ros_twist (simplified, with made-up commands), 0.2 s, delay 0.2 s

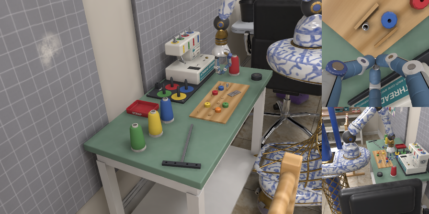R 445 94 823, 1 0 -100, 95 31 1, 8, tips 0 -10 146, 9 5 146, -14 8 146. Base. Camera -97 1457 1470, 49 -71 -50, -85 -52 -10

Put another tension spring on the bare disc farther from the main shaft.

twist: {linear: {x: 0.151, y: -0.064, z: 0.168}, angular: {x: 0.01, y: -0.01, z: 0.50}}
gripper: {position: 0.000}
thumb: {thumb_x: 0.000, thumb_y: 0.006, thumb_z: -0.001}
index: {index_x: 0.000, index_y: 0.000, index_z: 0.000}
middle: {middle_x: 0.000, middle_y: 0.000, middle_z: -0.005}
cmd_vel: {linear: {x: 0.000, y: 0.000}, angular: {z: 0.00}}
